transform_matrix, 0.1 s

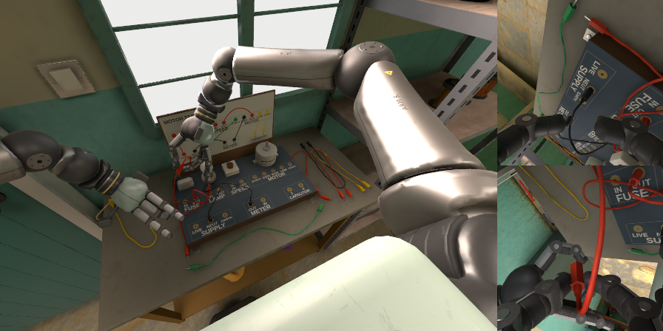R 540 -7 231, -28 63 -72, -40 -76 -51, 5, tips 0 -15 144, 23 77 145, 0 8 146, -23 78 145. L 453 69 159, -32 -53 -79, 83 25 -50, 23, tips 0 21 129, 23 -102 130, 0 -20 131, -23 -99 133. Base. Head -24 49. Camera 127 -31 660, 60 -27 -76, -41 -91 0
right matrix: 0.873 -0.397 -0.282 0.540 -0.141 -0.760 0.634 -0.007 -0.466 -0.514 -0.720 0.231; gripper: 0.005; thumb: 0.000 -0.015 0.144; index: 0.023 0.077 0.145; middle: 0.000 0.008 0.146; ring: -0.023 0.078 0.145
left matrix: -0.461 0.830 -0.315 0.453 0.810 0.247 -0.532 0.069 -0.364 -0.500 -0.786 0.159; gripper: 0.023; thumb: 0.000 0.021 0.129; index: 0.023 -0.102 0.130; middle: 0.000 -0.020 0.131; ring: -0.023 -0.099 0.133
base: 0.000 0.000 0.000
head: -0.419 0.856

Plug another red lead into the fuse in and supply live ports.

right matrix: 0.873 -0.398 -0.282 0.540 -0.141 -0.760 0.634 -0.007 -0.466 -0.514 -0.720 0.231; gripper: 0.000; thumb: 0.000 0.012 0.129; middle: 0.000 -0.029 0.119; ring: -0.023 0.079 0.144
left matrix: -0.552 0.785 -0.281 0.434 0.795 0.393 -0.463 0.066 -0.253 -0.479 -0.841 0.142; index: 0.023 -0.102 0.129; ring: -0.023 -0.103 0.129
